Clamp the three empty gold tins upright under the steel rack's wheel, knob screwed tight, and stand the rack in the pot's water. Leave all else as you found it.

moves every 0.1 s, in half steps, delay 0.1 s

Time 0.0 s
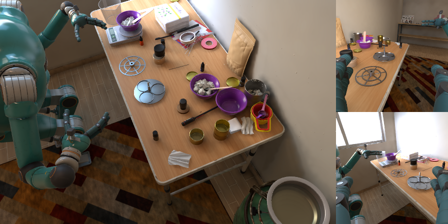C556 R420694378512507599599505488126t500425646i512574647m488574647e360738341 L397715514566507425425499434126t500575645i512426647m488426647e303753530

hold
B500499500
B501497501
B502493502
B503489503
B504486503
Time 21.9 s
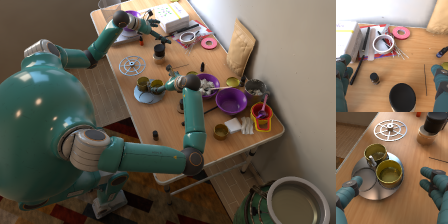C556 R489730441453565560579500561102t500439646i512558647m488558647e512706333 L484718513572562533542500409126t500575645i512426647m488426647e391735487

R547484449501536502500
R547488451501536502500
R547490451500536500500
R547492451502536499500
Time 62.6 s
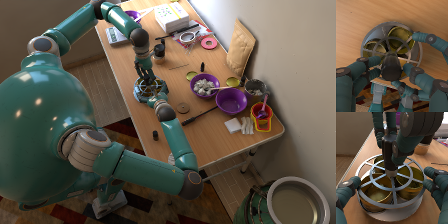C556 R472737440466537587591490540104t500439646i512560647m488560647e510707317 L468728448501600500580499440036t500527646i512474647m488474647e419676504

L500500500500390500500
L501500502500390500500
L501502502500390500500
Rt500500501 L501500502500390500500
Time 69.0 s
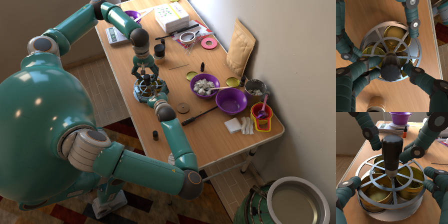C556 R472738440466537587591491540104t500439645i512560647m488560646e510707317 L467728448500600500402500480036t500527645i512474646m488474647e419676504

L502500499500388500500
L502500499500390500500
Rm500499501 L502502499500390500500
L502500499500388500500e500496500
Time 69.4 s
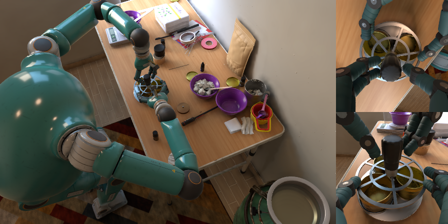C556 R472737440466537587591490540104t500439645i512560647m488560646e510707317 L468728448500600499449499414036t500527645i512474646m488474647e419676504

L502500499500390500500
L503500501502390499500
L501502502502390499500
L501500502500390500500
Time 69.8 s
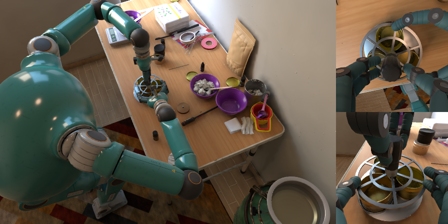C556 R472737440466537587591490540104t500439645i512560647m488560647e510707317 L468728448500600500529500404036t500527645i512474646m488474647e419676504

L503500501500390500500e500496500
L503500501500390500500
L503500501500390500500
Rm500499500 L501502502500388500500
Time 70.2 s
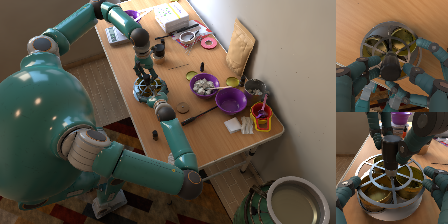C556 R472737440466537587591490540104t500439645i512560647m488560647e510707317 L468728448500600500590500457036t500527645i512474646m488474647e419675504

L500500500502388499500e502496499
L500500500502390499500
L501500502500390500500
L499502503500390500500
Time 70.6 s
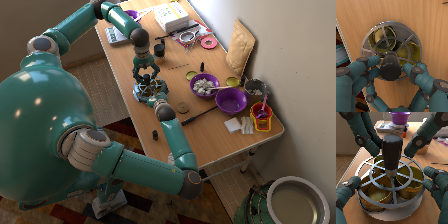C556 R472737440466537587591490540104t500439645i512560647m488560647e510707317 L468728448500600500592500538036t500527645i512474646m488474647e419675504

L499500503500390500500e500496500
L501500502500390500500
L501500502500414500500
L500502500500458500500
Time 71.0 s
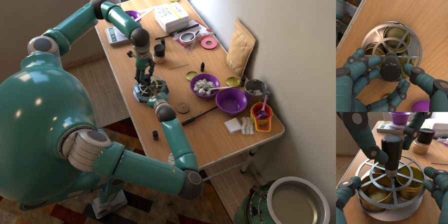C556 R472737440466537587591490540104t500439645i512560647m488560647e510707317 L468728449500600500541500591036t500527645i512474646m488474647e419675504

hold
L500500500
hold
Lt500495500i500505500m500505500
hold
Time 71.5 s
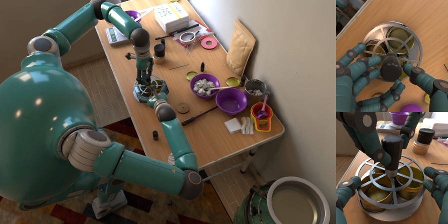C556 R472737440466537587591490540104t500439645i512560647m488560647e510707317 L468728449500600500537500593034t500526645i512475646m488475647e419675504

Lm500505500
Lt500495500i500505500m500505500
Lm500505500
Lt500495498i500504499m500505498
Lt500485494i500511496m500513495
Lt500476489i500518493m500519492
L500500500500524500500
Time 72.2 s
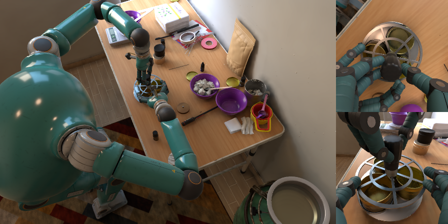C556 R472737440466537587591490540104t500439645i512560647m488560647e510707317 L468728449500600500537500593023t500520645i512480646m488480646e419675504

L502500499500568500500t500476489i500518493m500519492
L502500499500600500500
L502500499500610500500m500519493e500494500
Rm500498501 L500500500500610500500
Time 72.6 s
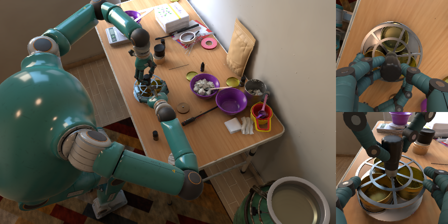C556 R472737440466537587591490540104t500439645i512560647m488560647e510707317 L468728449500600500579500561022t500520645i512481646m488481646e419675504

L499500498500610500500
L499500498500610500500
Rm500499500 L499500498500612500500
L500500500498612501500
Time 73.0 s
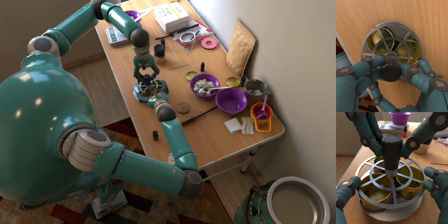C556 R472737440466537587591490540104t500439645i512560647m488560647e510707317 L468728448501600500599499483022t500520645i512481646m488481646e419676504

L500500500498610501500e498496501
L500500500500610500500
L499500498500612500500
L498500501500610500500
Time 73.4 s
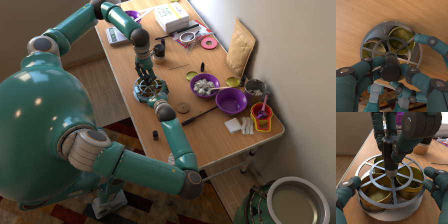C556 R472737440466537587591490540104t500439645i512560647m488560647e510707317 L468728448500600500553499415022t500520645i512481646m488481646e419675504

L498500501500610500500
L498500501500612500500
L498500501500612500500e500494500
Rm500499500 L498500501500610500500
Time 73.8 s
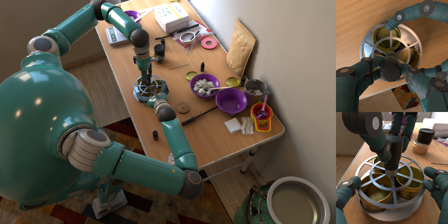C556 R472737440466536587591490540104t500439645i512560647m488560647e510707317 L468728448500600500473500404022t500520645i512481646m488481646e419675504

L501500502501610502500
L501500502499610503500
L499500503498610501500
L499500503500610500500
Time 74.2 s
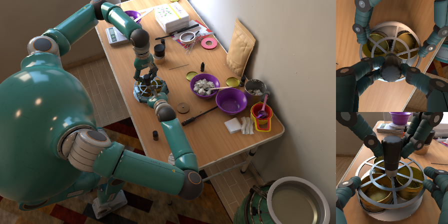C556 R472737440466537587591490540104t500439645i512560647m488560647e510707317 L467728448499600500411499454022t500520645i512481646m488481646e419676504

L501500502500610500500e500494500
L501500502501612502500
L501500502500612500500
L501500502500586500500
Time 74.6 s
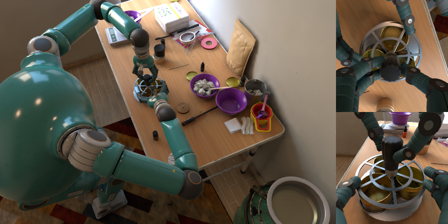C556 R472737440466537587591490540104t500439645i512560647m488560647e510707317 L467728448500600500406500535022t500520645i512481646m488481646e419676504

L500500500500542500500
Lt500478490i500520493m500517493
L500500500501504502500
Rt500501500
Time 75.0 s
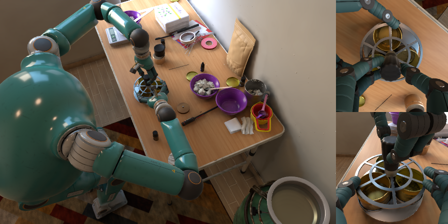C556 R472737440466536587591491540104t500438645i512560647m488560646e510707317 L468728449500600500420500559021t500519645i512480646m488482646e419676504

hold
R502502499t500509500i500492500m500491500 Lt500489496i500510497m500509497
R500488500500500500500t500512500i500489500m500488500 L498498501t500499500i500501500m500501500
R503478497t500505501i500489500m500488500 Lt500501500i500499500m500499500
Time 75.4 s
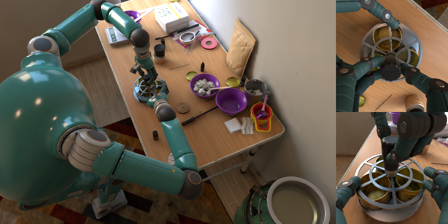C556 R472737440466537587591491540099t500440645i512556647m488557646e510707317 L468728449500600501420499560022t500520645i512480646m488481646e419676504

R505474490t500497500i500489500m500504500 L499496498t500502500i500497500m500498500
R503478489496506499500i500488500 L500486500t500503500i500497500m500497500
R498480494490512501500i500488500 L500470500t500508500i500492500m500491500
R494484500488516502500t500510501i500497500m500489500 L495452510500494500500t500515500i500487500m500484499
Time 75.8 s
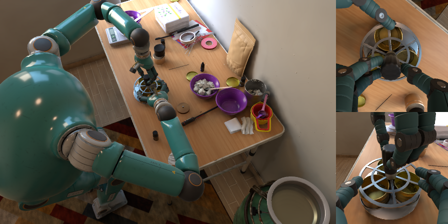C556 R472732438469539587593492537092t500440645i512542647m488556647e509707315 L467726449499600501420499560029t500523645i512476646m488478647e419674504

R492486507485520500500t500508500i500498500m500496500 L484440528500482500500t500512500m500487500
R490488509484522501500t500515500i500498500m500490500 L475442546500474500500
R490488509484522501500t500512500i500497500m500488500 L468460557498468501500t500503500m500498500e440468528
R491488511484522501500t500510500 L465472562500464500500
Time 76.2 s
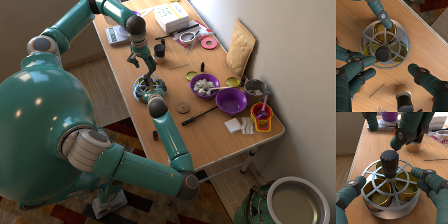C556 R471730439481548586597496524074t500452646i512538647m488548647e507715321 L463714456500600500412500548054t500536645i512465647m488464647e410667508

R489488512482522502500t500507500m500495500 L465474562500462500500
R490490509484520501500m500495500 L467476561500464500500
R492492507485516500500t500501500m500499500 L466478559500466500500
R494494506489512499500t500509499i500492499m500492499 L472482549500472500500
